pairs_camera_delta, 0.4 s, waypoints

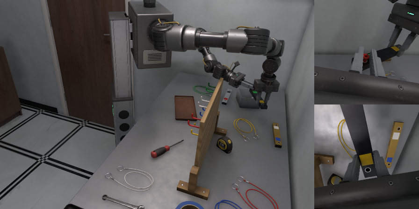R 538 -12 1297, -2 86 51, 100 2 0, 29. L 533 -101 1400, 77 44 -46, -63 39 -67, 15. Base. Camera 814, 2 -86 -52

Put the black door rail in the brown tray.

R: position x=+0 y=-1 z=+0 rotation rx=+0.6 ry=+0.5 rz=+0.2 grip=-29 | L: position x=-1 y=+0 z=+1 rotation rx=+0.2 ry=-0.1 rz=-0.2 grip=-14 | base forward=+0 left=+0 turn_left=+0.0
